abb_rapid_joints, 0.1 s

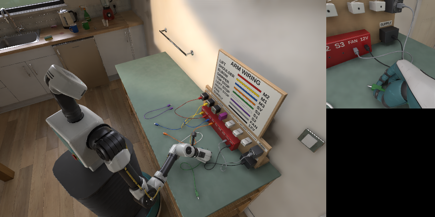R joints -6 27 105 -12 -63 105, 461 -437 13, 57 12 -81, 21 -98 0, 0, tips 17 37 124, 17 58 125, 7 44 69, -10 40 61, -21 40 55. Torso joints 350. Base. Camera -125 -630 1039, 51 47 -72, 62 -78 -6
MoveAbsJ [-5.6,26.9,104.5,-12.1,-62.5,104.8], vmax, fine, tool0;
g_MoveTo 0.0;
Set_thumb [16.6,36.8,123.7];
Set_index [17.2,58.2,125.2];
Set_middle [6.6,43.7,68.9];
Set_ring [-10.1,40.0,61.1];
Set_little [-21.1,40.2,55.2];
Set_torso [349.6];
Set_base [0.0,0.0,0.0];

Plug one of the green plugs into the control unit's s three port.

MoveAbsJ [-5.7,27.0,104.6,-12.0,-62.6,104.9], vmax, fine, tool0;
Set_thumb [18.4,65.0,110.1];
Set_index [21.8,30.2,111.1];
Set_middle [6.6,43.7,66.9];
Set_ring [-10.1,40.4,59.0];
Set_little [-21.0,40.1,53.5];
